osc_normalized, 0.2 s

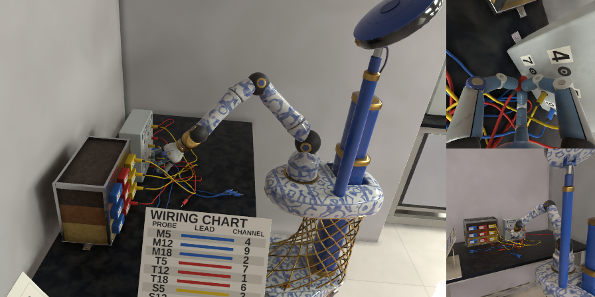R 718 -21 56, 71 -13 -70, 19 -91 37, 9, tips 0 -13 133, 9 5 131, -10 9 133. Base. Camera 710 1411 990, -17 -85 -50, -99 15 7

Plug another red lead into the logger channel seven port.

[0.019, -0.010, 0.001, -0.024, -0.052, 0.000, 1.00, 0.000, 0.000, 0.000, 0.000, 0.000, 0.000, 0.000, 0.000, 0.000, 0.000, 0.000, 0.000]
